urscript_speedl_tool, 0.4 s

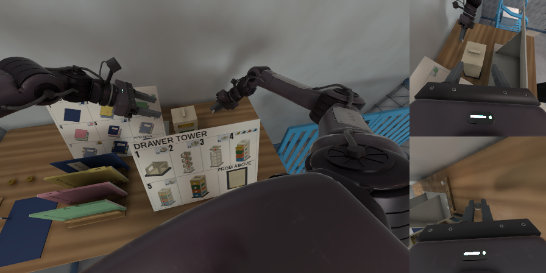R 50 589 572, -64 76 10, 77 63 12, 14. L -169 370 370, 71 64 29, 38 0 -93, 64. Base. Camera 649, 0 83 56, 100 0 0

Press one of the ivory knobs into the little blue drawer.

speedl(in_tool([-0.094, 0.000, -0.021, -0.07, -0.16, 1.53]), a=5) # right
rq_move(255) # right
speedl(in_tool([0.068, -0.043, 0.132, -0.27, -0.02, 0.23]), a=5) # left
rq_move(107) # left
set_base([0.000, 0.000, 0.000])
